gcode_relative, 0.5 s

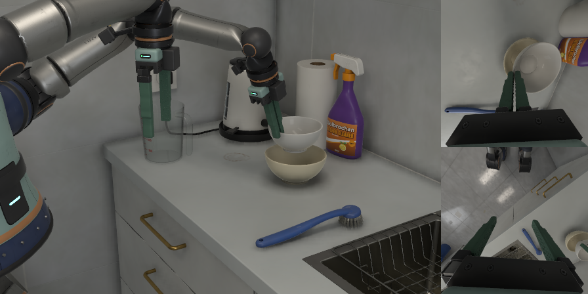R 405 71 1072, 0 0 -100, 0 100 0, 80. L 566 426 942, 19 27 -95, 46 82 33, 3. Camera 769 -901 1425, -23 90 -36, 97 24 -1

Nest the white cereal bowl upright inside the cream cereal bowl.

T2 G91 G1 X1.3 Y1.2 Z-18.7 A0.0 B0.0 C0.0 S0.4
